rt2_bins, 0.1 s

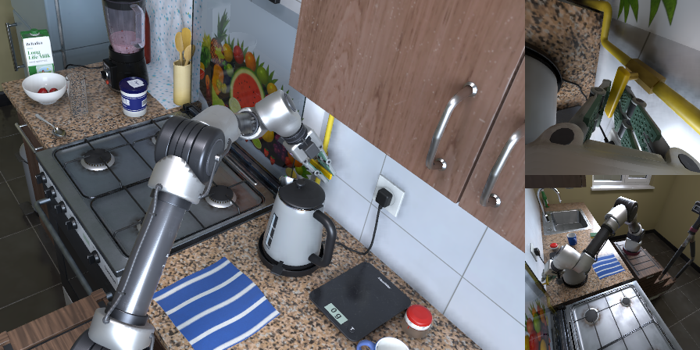R 994 146 194, 53 -33 -78, 82 -3 57, 18. Camera 82 -618 1088, 52 58 -62, 79 -60 11

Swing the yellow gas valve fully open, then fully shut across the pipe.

0 128 128 128 128 128 128 179
